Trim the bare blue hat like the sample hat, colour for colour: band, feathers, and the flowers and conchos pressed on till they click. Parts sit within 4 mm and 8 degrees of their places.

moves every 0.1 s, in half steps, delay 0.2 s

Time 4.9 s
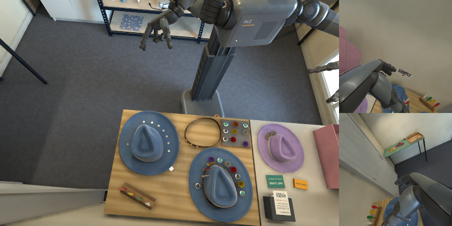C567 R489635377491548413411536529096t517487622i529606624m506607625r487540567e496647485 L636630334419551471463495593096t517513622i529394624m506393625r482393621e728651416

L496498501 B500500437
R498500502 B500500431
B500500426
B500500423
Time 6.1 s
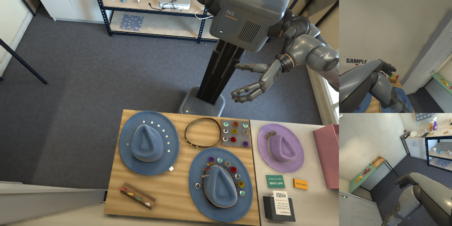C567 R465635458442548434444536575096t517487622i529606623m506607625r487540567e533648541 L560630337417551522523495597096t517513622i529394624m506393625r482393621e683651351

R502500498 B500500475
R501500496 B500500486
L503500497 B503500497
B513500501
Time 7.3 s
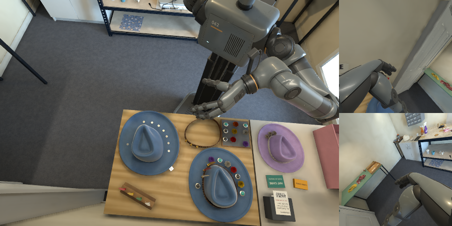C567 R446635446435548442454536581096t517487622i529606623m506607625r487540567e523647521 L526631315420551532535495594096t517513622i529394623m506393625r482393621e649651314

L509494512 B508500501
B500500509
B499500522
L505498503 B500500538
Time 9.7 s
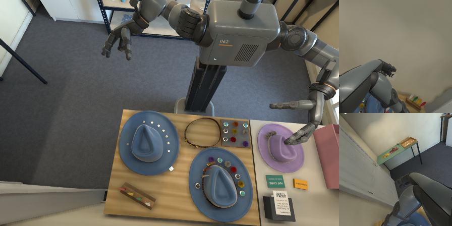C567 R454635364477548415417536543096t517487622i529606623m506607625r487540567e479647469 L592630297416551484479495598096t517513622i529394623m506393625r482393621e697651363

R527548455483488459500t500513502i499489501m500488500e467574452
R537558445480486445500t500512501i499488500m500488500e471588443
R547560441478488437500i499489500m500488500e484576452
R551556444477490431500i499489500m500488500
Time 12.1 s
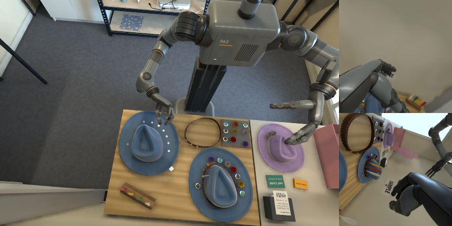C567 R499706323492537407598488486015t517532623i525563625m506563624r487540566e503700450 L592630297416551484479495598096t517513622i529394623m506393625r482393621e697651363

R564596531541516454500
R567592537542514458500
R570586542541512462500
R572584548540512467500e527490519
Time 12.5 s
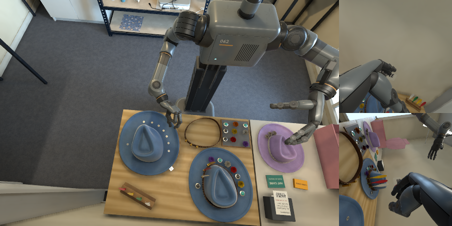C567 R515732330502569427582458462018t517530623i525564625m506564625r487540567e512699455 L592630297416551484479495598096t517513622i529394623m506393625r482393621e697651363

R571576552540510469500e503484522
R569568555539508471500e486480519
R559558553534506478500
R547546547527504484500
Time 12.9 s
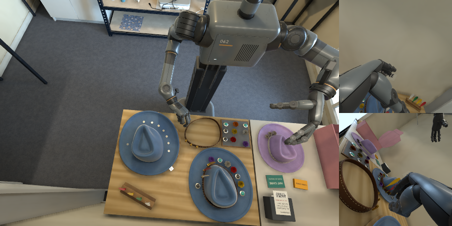C567 R530749340514584448568453444018t517530623i525564625m506564625r487540567e515697459 L592630297415551484479495598096t517513622i529394623m506393625r482393621e697651363

R536532535520502488500
R526520525514502491500
R513510514
hold
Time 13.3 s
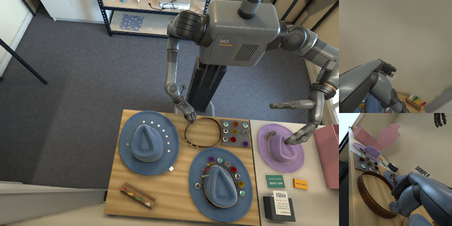C567 R542760351525591467559458431018t517530623i525564625m506564625r487540567e515694462 L592630297416551484479495598096t517513622i529394623m506393625r482393621e697651363

hold
hold
hold
R503516495502500500500
R504534491
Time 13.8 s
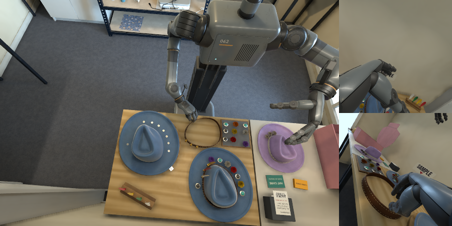C567 R543761352526591468559459430018t517530623i525564625m506564625r487540567e515694462 L592630297416551484479495598096t517513622i529394623m506393625r482393621e697651363

R504542489
R502540491
R501532496
R502524498e498508490
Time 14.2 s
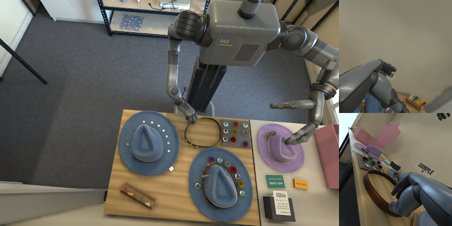C567 R544768351526591469558460430018t517530623i525564625m506564625r487540567e516698458 L592630297416551484479495598096t517513622i529394623m506393625r482393621e697651363

R502522500e490506492
R500520500e490504494
Re493502497
R498504500
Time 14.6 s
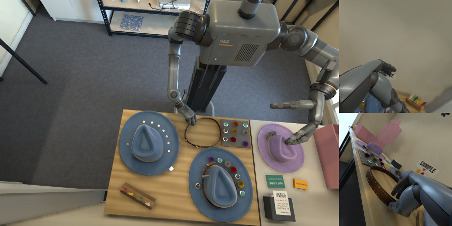C567 R544773350526591469558460430018t517530623i525564625m506564625r487540567e515699456 L592630297415551484479495598096t517513622i529394623m506393625r482393621e697651363

hold
Rt500502501i500496500m500497500
Rt500504501i499494500m500495500
Ri499494500m500495500
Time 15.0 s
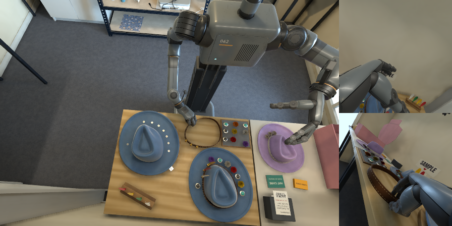C567 R544774350526591469558460430016t517531623i525563625m506563625r487540567e514699456 L592630297415551484479495598096t517513622i529394623m506393625r482393621e697651363

Rt500505500i499493500m500495500
Rt499506500i499493500m500495500
Rt499501499i500499499m500495500
Rt500504499i500495498m500499499
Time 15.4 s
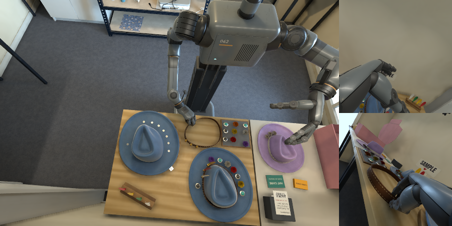C567 R544774350526592469558460430006t517535624i524558626m506558625r487540567e514699456 L592630297415551484479495598096t517513622i529394623m506393625r482393621e697651363

Rt501508497i499493497m500498498r500500498
R500500500r500500497
Ri500495499
Rm500497499r500500497
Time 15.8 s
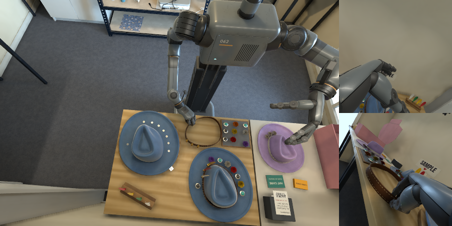C567 R544774350526592469558460430003t517536624i524555625m506557625r487540565e514699456 L592630297415551484479495598096t517513622i529394623m506393625r482393621e697651363

Rr500500497
hold
Rr500500497
Re473496500
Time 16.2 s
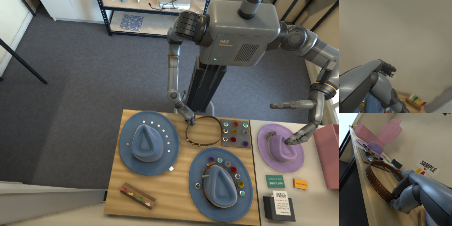C567 R544774350526592469558460430003t517536624i524555625m506557625r487540562e515699456 L592630297415551484479495598096t517513622i529394623m506393625r482393621e697651363

Re448492495
Rr500501499e441490492
R500500500e445490490
Re448490489
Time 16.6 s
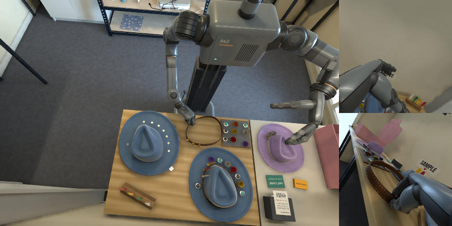C567 R544774350526592469558460430003t517536624i524555625m506557625r487540560e506698455 L592630297415551484479495598096t517513622i529394623m506393625r482393621e697651363

R500488502e458486493
R500468502e464482502
R500454500
R498450500500502500500
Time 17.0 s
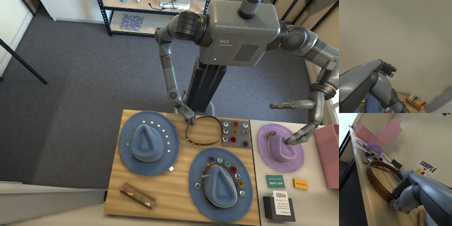C567 R544771350526592469558460430003t517536624i524555625m506557625r487541559e495695453 L592630297415551484479495598096t517513622i529394623m506393625r482393621e697651363

R493440497
R489428496500504498500
R482416494500506498500
R478406493500508500500
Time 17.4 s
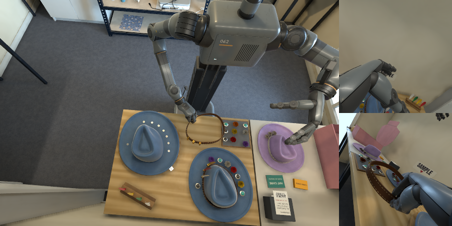C567 R542758350525592469557460428003t517537624i524555625m506557625r487541559e484687453 L592630297415551484479495598096t517513622i529394623m506393625r482393621e697651363

R476402491500510500500
R471404490500516500500
R467422489500524500500e445414473
R464452487500530498500e473442487
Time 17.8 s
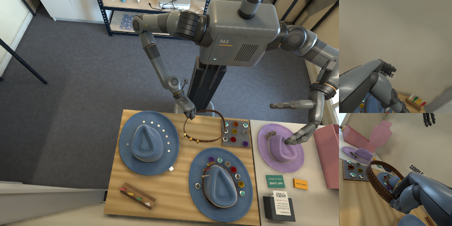C567 R536737348522592467551460423003t517537624i524555625m506557625r487541559e465668446 L592630297415551484479495598096t517513622i529394623m506393625r482393621e697651363

R462478486498534500500t502506498r500501499e491472496
R463492488498538500500e498490502
R463498488500538500500e507506505
R464500487500536502500e510516510
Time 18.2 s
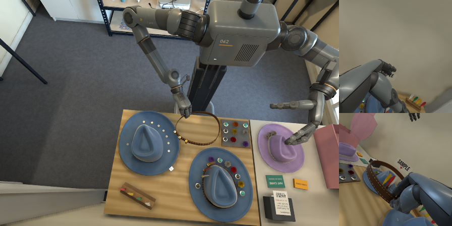C567 R528730344514592462530460413003t517536623i524555625m506557625r487542558e461659444 L592630297415551484479495598096t517513622i529394623m506393625r482393621e697651363

R464500487500536502500e513522512
R464500487500538500500e515526511
R464500487498538500500e519532510
R464498487498536502500e525540513
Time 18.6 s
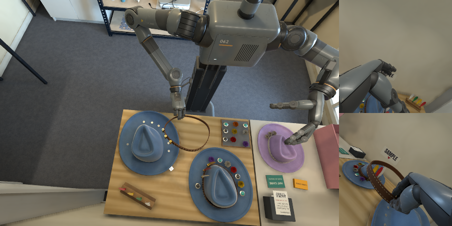C567 R521730342504592461508460409003t517536623i524555625m506556624r487542558e463662446 L592630297416551484479495598096t517513622i529394623m506393625r482393621e697651363

R464498487500536502500e532548518
R464498485500536500500
R466498485500536500500
R466500487500538502500
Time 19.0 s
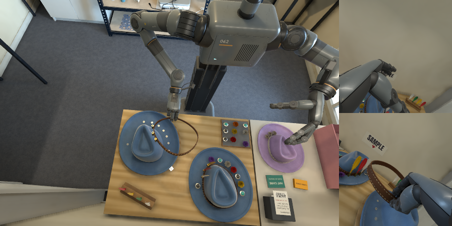C567 R511729338491592461479460411003t517536623i524555625m506556624r487542558e470673449 L592630297416551484479495598096t517513622i529394623m506393625r482393621e697651363

R464500487500538502500
R464498485500536502500
R464498485498536502500e531550481
R464498485498536500500e529548475
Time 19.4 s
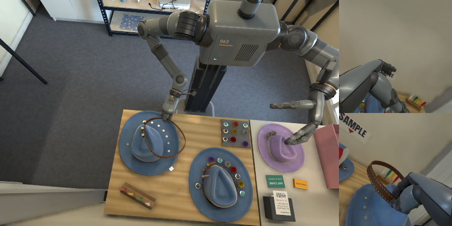C567 R503729335480592466455460420003t517536623i524555625m506556624r487542558e477684448 L592630297416551484479495598096t517513622i529394623m506393625r482393621e697651363

R464498485500536500500
R466498485500534502500
R473498487500528502500
R480500492500520500500
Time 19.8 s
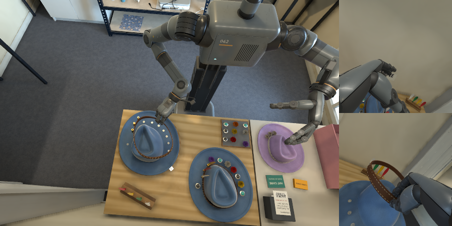C567 R495729332471592472435460435003t517536623i524555625m506556624r487542558e484695443 L592630297416551484479495598096t517513622i529394623m506393625r482393621e697651363

R489500496500512500500
hold
hold
hold
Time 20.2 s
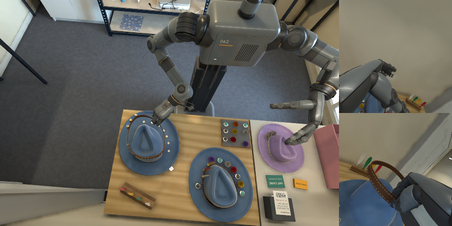C567 R492729331469592475429460442003t517537623i524555625m506556624r487542558e487699440 L592630297416551484479495598096t517513622i529394623m506393625r482393621e697651363

R496520499505502495500
R493542497510502488500
R491560496511502485500e502506491
R493572495512502487500e502506489
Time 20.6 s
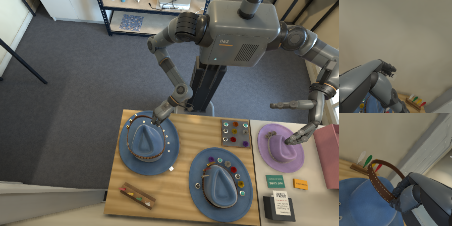C567 R491734331473594479427466442002t517537623i524555625m506556624r487542558e488700439 L592630297415551484479495598096t517513622i529394623m506393625r482393621e697651363

R495576497507502492500e505506493
R500572500e505506497
R500558502
R500540500
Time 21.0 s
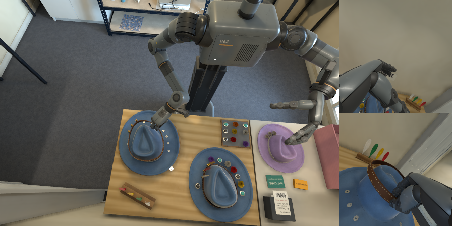C567 R491750331478596485424473441002t517537623i524555625m506556624r487542558e489701437 L592630297416551484479495598096t517513622i529394623m506393625r482393621e697651363

R500520500
R500506500
hold
hold
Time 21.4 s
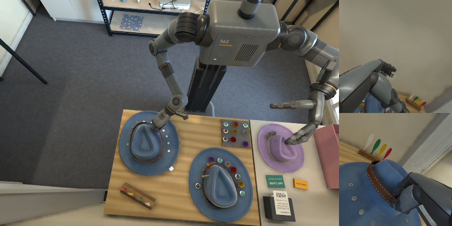C567 R491756331478596484424473441002t517537623i524555625m506556624r487542558e490702437 L592630297415551484479495598096t517513622i529394623m506393625r482393621e697651363

R500510500502498498500
R500520500503498495500t501505499m500497498
R500520500
R500516500
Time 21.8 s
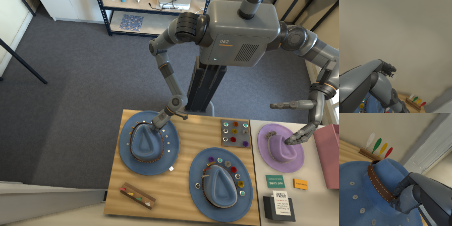C567 R491758331480597485424475440002t517537623i524555625m506556624r487542558e490702437 L592630297415551484479495598096t517513622i529394623m506393625r482393621e697651363

R500510500
Rt500504499i500497499m500499500
Rt500501500i500499500
Rt500499500i500501500m500501500
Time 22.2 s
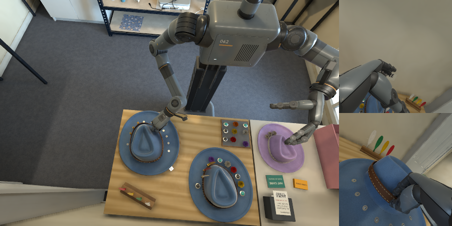C567 R491761331481597486424476440002t517536624i524555625m506556624r487542558e490702437 L592630297416551484479495598096t517513622i529394623m506393625r482393621e697651363

Rt500499500i500501500
Rt500498499i500502499m500502499
Rt500498500i500502500m500502500
Rt500497500i500503500m500503500
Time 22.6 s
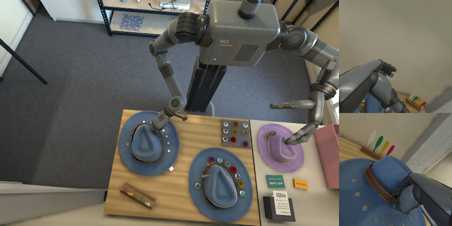C567 R491760331481597486424476440006t517534624i524557626m506558624r487542558e490702437 L592630297415551484479495598096t517513622i529394623m506393625r482393621e697651363

hold
Rt501500500
Rt500501500m500502500
Rt500501500
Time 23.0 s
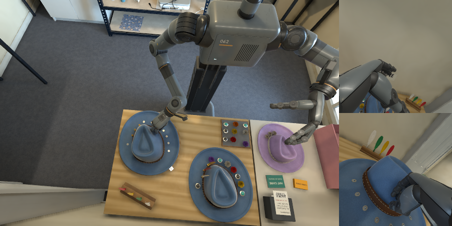C567 R491760331481597485424476440011t517533624i525560626m506560624r487542558e490702437 L592630297415551484479495598096t517513622i529394623m506393625r482393621e697651363

hold
Rm500501500
R500500500502500500500
Rm500501500
hold
R500498500
R502482502
R507464503498500502500
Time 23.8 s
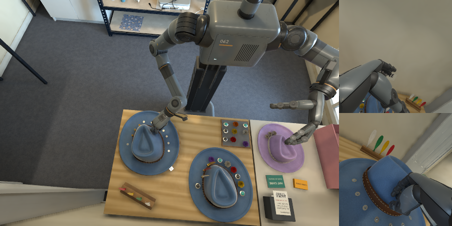C567 R491760331481597486424476440011t517533624i525560626m506561623r487542558e490702436 L592630297415551484479495598096t517513622i529394623m506393625r482393621e697651363

R514444507i500502500m500499501r500499504e494492510
R519430512497496503500i500502499r500499505
R512424510491486508500i500501499r500499506
R505424505488478511500r500499505
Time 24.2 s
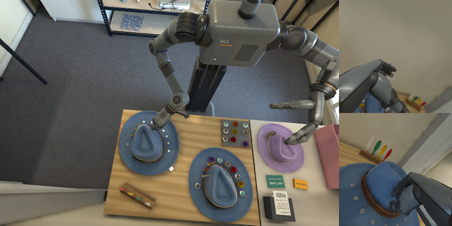C567 R493749332479597484425474439012t517533624i525561625m506561624r487541561e489700439 L592630297415551484479495598096t517513622i529394623m506393625r482393621e697651363

R501428504488476511500m500501500e463456526
R498438502488478511500e462456523
R498454500491484508500r500500501
R500470500495490505500
